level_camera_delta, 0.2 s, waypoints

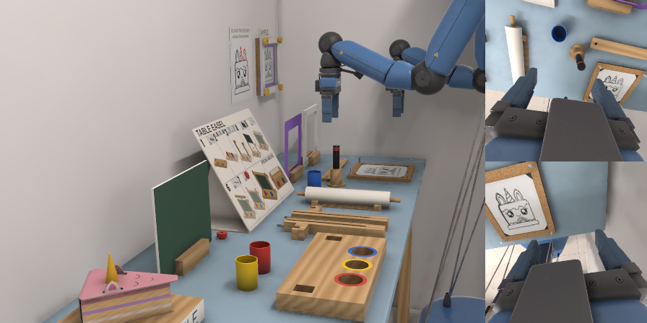R 563 304 2124, 0 100 -1, 34 1 94, 94. L 269 269 1818, 0 100 -1, 34 1 94, 94. Base. Camera 505, -1 22 98, 100 3 0

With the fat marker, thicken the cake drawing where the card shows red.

R500498496501500500500 L500500496501500500500 B500501500
